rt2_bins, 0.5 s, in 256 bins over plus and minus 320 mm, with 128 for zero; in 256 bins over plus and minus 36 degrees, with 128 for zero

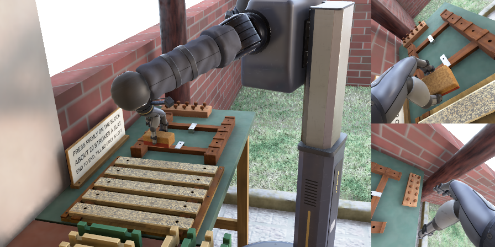R 409 -250 285, 0 0 -100, 100 0 0, 96, tips 15 -12 123, 21 106 124, 4 106 125, -13 107 122, -28 104 102. L 398 201 84, 0 0 -100, -28 96 0, 48, tips 12 -14 124, 24 -77 125, 7 -77 125, -10 -43 56, -22 -42 51. Base. Camera -474 1193 691, 55 -73 -39, -81 -58 -5

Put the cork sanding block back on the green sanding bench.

0 128 127 128 128 128 128 0 128 128 128 128 128 128 128 128 128 128 128 128 128 128 128 128 128 128 128 128 128 169 128 128 128 128 128 128 128 128 128 128 128 128 128 128 128 128 128 84
